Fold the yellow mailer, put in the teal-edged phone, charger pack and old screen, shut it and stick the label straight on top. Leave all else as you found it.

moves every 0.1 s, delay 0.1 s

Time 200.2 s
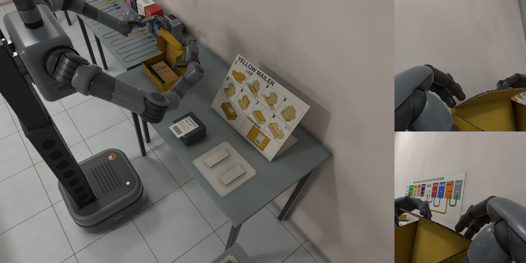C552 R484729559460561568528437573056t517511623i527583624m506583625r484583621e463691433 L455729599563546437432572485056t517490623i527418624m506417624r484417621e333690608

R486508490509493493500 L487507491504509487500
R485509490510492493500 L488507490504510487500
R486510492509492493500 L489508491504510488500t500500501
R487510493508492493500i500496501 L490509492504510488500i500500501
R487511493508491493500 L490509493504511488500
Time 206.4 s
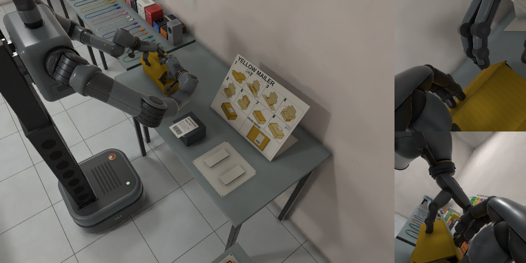C552 R464740541462573557474432569053t517513624i527582625m506582625r484580621e461689424 L447746561515598511410518461052t517486624i527417625m506418625r484419621e338719589

R516503520496522513500t500498500i500499500m500498500r500501500
R516503520496522513500 Li500505500m500502500
R516503520495522513500i500498500m500497500r500498500 Lt500495499i500505499m500503499r500503500
R515503521495522512500t500505500m500499500r501494500 Li500505499m500503499
R514503523496523512500t501510499i500496499r500497500 Lm500503500r500503500
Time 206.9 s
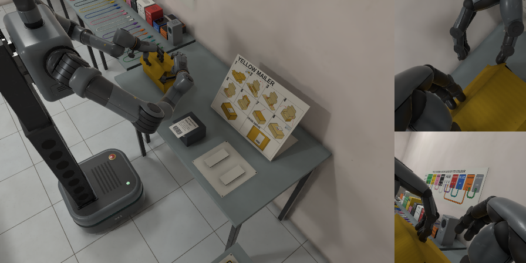C552 R473741551468569565520438576051t517511624i526579625m506579625r484580621e458697423 L447746561515598511410518461044t517481623i527420625m506421625r485424621e338719589

R515504522496523513500t501511499m500499499 Lr500503500
R515503521496523513500t501509499i500495499m500497499r500499500 Lt500501500
R516502521495523513500t500498501i500501501m500499500r500499500
R516505522494521513500t500498501i500501501 Lt500502501i500501501
R514512529491515514500t499495501m500498501
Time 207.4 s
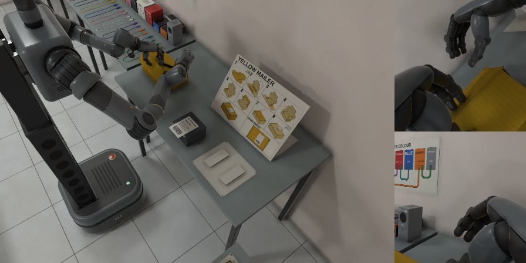C552 R482742563479568570564456563036t517523623i526574624m506577624r485575621e448715430 L447746561515598511410518461041t517480623i526422624m506424625r485428621e338719589

R511519536488508515500
R510523542485504516500 Lt500501500
R509527539485502515500
R505531529489501511500 Lm500499500
R500534516493501507500
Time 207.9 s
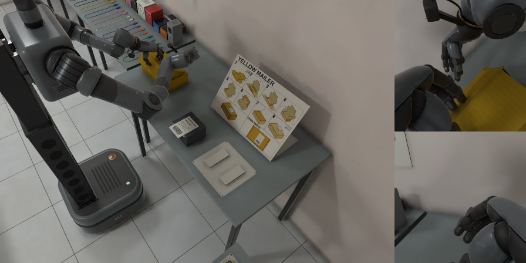C552 R487753582468575557581491558041t517518624i526576625m506575625r485575621e453711455 L447746562515598511410518461043t517482624i526422625m506424625r485428621e338719589

R494532502
R491525495499500500500
R494513495
hold
hold
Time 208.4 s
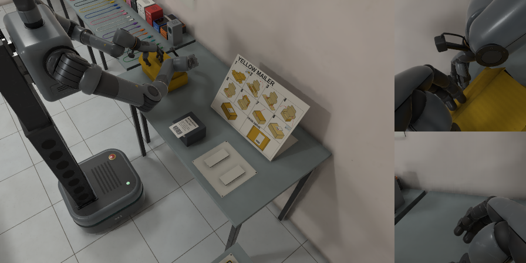C552 R485767584463577553582500558040t517519624i526576625m506575625r485575621e451712463 L447746561515598510410518461044t517483624i526423625m506423625r485428621e338719589

R496501502 L499502500505500493500
R493501503 L499504500510500487500i500502500r500497500
R494500503 L499504501511500485500i500501500m500501500r500495500
L501503502511500484500t500499500i500503500m500503500r500498500
Rt501497499 L502505502511500484500t500496500m500501500r500504500e487504496
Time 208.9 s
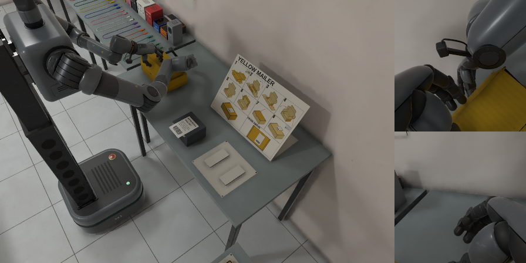C552 R484767585463577552582500558039t516520624i526576625m506575625r485575621e450713463 L447746562529593522414535463044t517484624i526424625m506423625r485426621e333721587

R499501500500500500500 L501507502511500484500t500492499i500504499m500501499e489503496
Rt501496500 L499510500510500485500
Rt501495500 L497514498509500487500
Rt500494500 L495516497507501490500
L494517496504501495500
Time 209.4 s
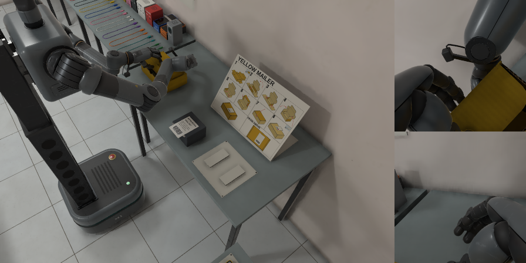C552 R484768585462577552581500558038t517520623i526576625m506575625r485575621e450713463 L447750562553575539429565474036t517478623i526428624m506425624r485430621e326724583

L493511500498500503500t501497500i500503500m500501501r500502500
Rt500495501 L493504503492500511500i500503500m500501500r500501500
L493501504490500514500t500499500i500502500
L494501503489500515500t499499500i500501500m500499500r500499500e502494507
L496502501489499515500m500500499e506495507
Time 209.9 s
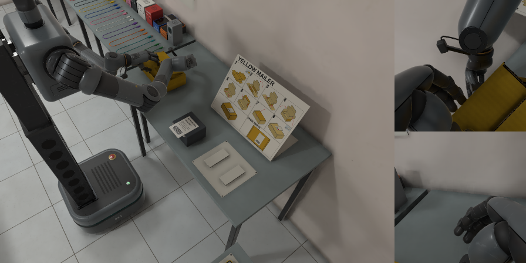C552 R483768585463577552581500558044t517515624i526576625m506575625r485575621e450713463 L443754562546583533422555470037t517479623i526426625m506426624r485431621e324723584

Rt499500500 L497503499490500515500m500501500r500499500e509496506
Rt500503500 L497503498490500515500
L497502498489500515500
Rt500503500 L498503499489500515500i500504499
L499504499490500516500
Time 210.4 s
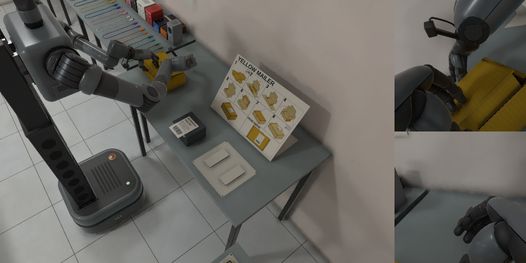C552 R483768585463577552581500558042t517517624i526576625m506575625r485575621e450713463 L441756561518598512411521461036t516478623i526425625m506427624r485430621e330721587

L499506499490500516500i500504499
L499506499490500514500
L500504500494500509500
L500501500498500503500
hold
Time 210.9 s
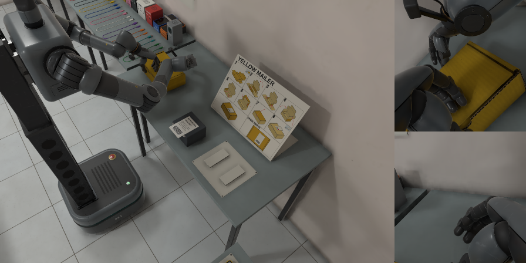C552 R483768585463577552582500558041t517518624i526576625m506575625r485575621e450713463 L440758560495600497409495460034t516478623i526428624m506427624r485430621e336720588

hold
Lt500501500i500498501r500498500
Lt500502500i500497501m500499500r500495500
hold
Lt500502500i500497500
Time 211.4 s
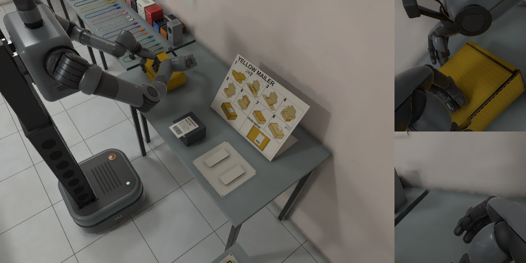C552 R483768585463577552582500558041t517518624i526576625m506575625r485575621e450713463 L440758560495600497409494460036t516480623i526427624m506426624r485426621e336720588

R500499500 Li500497500
hold
hold
hold
R502482501 L500481500e504494506
R503464502 L500465503500501500500m500499501r500501500e506489510
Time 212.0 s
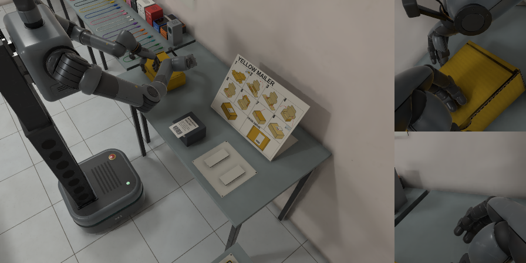C552 R483767585463577552582500558041t517518624i526576625m506575625r485575621e450713463 L440758560495600497409494460038t516481623i526426624m506426624r485425621e336720588

R504457502 L499472518500507498500t501496500i500502500m500500501
R503461499499500499500t500501500i500499500m500499500r500499500 L497487535500515496500t501499500i500502500m500501500r500502500
R498471483497502492500 L496494544500518495500t500498500i500501500m500501500
R494481465494503484500 L497495545500518495500t500494500i500503500m500502500r500502500
R493485455493504481500t500501500i500499500 L497494543500519495500t500501500i500500501m500500501
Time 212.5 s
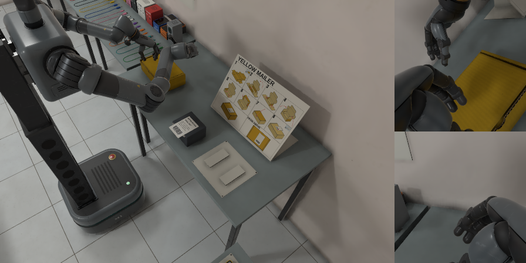C552 R485748583468580551582497557040t517518624i526575625m506574625r485575621e455709457 L439747573500600498403499477036t517479623i526426624m506426624r485426621e329710597

R493486453494505481500r500499500 L497493542501519495500t500497500i500502500m500502500r500502500
R493487453493505481500t500505499i500497499m500498499e496501460 L497494544501518495500t500502501
R493488455492504481500t500501500i500499500m500499500r500499500 L496495545500518495500t500497500i500503499r500502500
R493489455492504481500t500504500i500498500m500498500r500499500 L496495546500518495500t500500501i500502500m500502500
R493490454493504482500t500499500i500500501m500499500 L497494542500517495500t500497499
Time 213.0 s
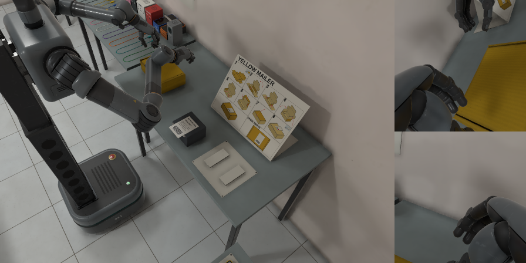C552 R482740555508591540581471551035t517521624i526573624m506573625r485573621e452710431 L437744600509600497402509516031t517476624i526429624m506428625r485429621e320691606

R492495449497503485500 L499496525500511496500t500501500
R492502444500501489500t500499500i500499500r500499500e481488447
R492505442502501492500t500501500e478481444
R492505442502501492500t500501500r500499500 L499499499
R492506443502501492500
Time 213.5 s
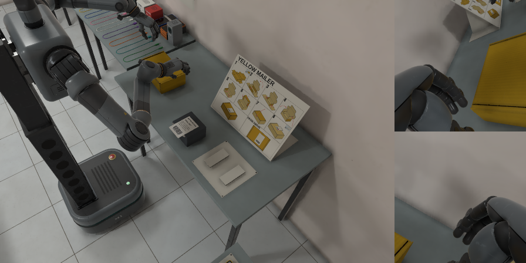C552 R480738528530588537575454548034t517521624i526572625m506572624r485572621e444705408 L437742609513599496405514529030t517476624i526430625m506430625r485430621e320689606

R492506443502501492500i500499500r500499500
R491506444502501492500t500501500m500499500e470461458
R491506442502501492500e473453464
R492507441502500492500e478448473
R492507442502500492500e488444484
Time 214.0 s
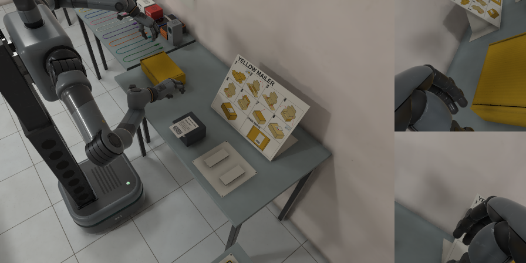C552 R476740497545580540568441544032t517522624i526571625m506571624r485571621e428686384 L436742609513599496405514529030t517476624i526430625m506430625r485430621e320689606

R492507442502501492500t500501500e498445495 Le499499500
R492506442502501491500t499500500r500499500e505450503
R492506443502501492500t500504499i500497499m500499500e510459509
R493505447502501493500t500501500i500499500e513471512
R496503467501501495500
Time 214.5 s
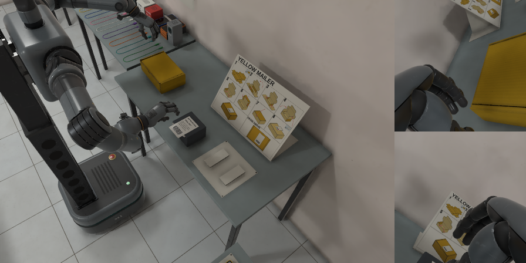C552 R472742467557570543557428540031t517523623i526570625m506571624r485571621e428657382 L436742609513599496405514529030t517476624i526430625m506430625r485430621e320689607

R499502487
hold
R500501499499500500500 L500500500
hold
R500502499500500499500
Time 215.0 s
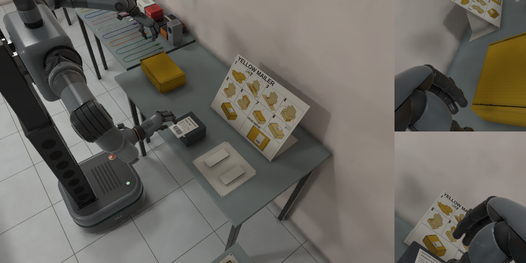C552 R471743458560567544554426539030t517524624i526570625m506570624r485570621e430654384 L436742609513599496405514529030t517476624i526430625m506430625r485430621e320689607

R496510496504500494500
R492519493508500489500
R491526493509499488500
R493530496508499489500r500499500
R499531501507499491500t500504499i500497499m500499500
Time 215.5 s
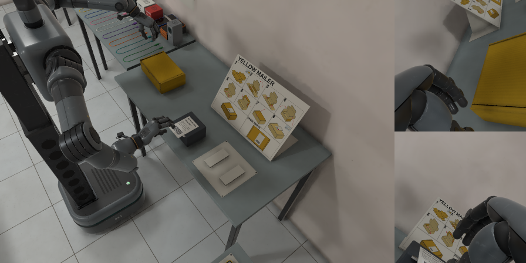C552 R469749456569553549543416532030t517524624i526570625m506570624r485570621e418673376 L436742608513599496405514529030t517476624i526430625m506430625r485430621e320689607

R505527506505499494500t500502500i500498500m500498500r500498500
R511517509i500499500m500500501r500497500
R514507510500500499500t501505500i500498500m500499500r500495500
R515503511t500503500i500496500m500496500
R514502510i500498500m500498500
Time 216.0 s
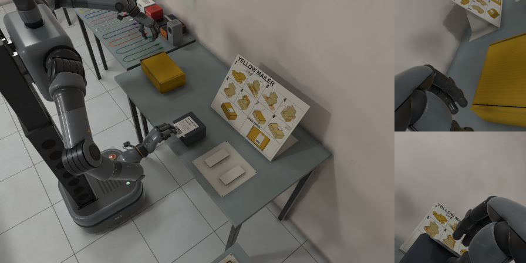C552 R473760459573542554533409525025t517527623i525567624m506569625r486567621e413692379 L437742609513599496405514529030t517476624i526430625m506430625r485430621e320689607

R509501506t500506498i500496499m500497499
Rt500499500i500500501m500499500
Rt500503500i500498500m500498500
Rt500498501i500500501r500498500
Rt500502501i499494500m500495500r500496500 L500500500
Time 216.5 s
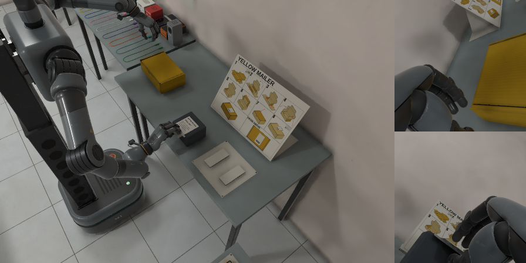C552 R477761462573542554534409526017t517531623i525564625m506565624r486564621e414694381 L436742609513599496405514529030t517476624i526430625m506430625r485430621e320689607

Rt500503501m500495500r500496500
Rt500504500i499493499m500495500r500496500
Rt500505500i499494500m500495500r500496500
Rt500505500i499495500m500495500r500496500
Rt500505500i500500499m500495500r500495500
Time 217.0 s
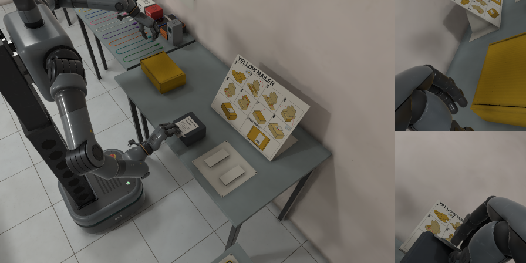C552 R477761462573542554534409525005t517535624i524556625m506558625r486558621e414694381 L437742609513599496405514529030t517476624i526430625m506430625r485430621e320689607

Rt500505500i500501499m500495500r500495500
Rt500502499i500497499m500499499r501494500
Rt501506498i499493499m500498499r501494500
Rt501511496i499491498m500497498r500498499
Rt501513495i499491497m500496498r500497499
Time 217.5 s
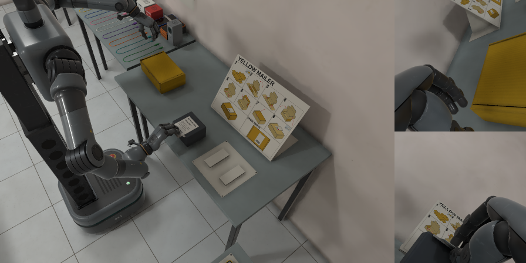C552 R476761462573542554533409525001t517538624i524555625m506555625r487552622e414694381 L437742609513599496405514529030t517476624i526430625m506430625r485430621e320689607

R500501500500500501500
Rm500496498r500497499
Rr500496498
R500500500
R500493500
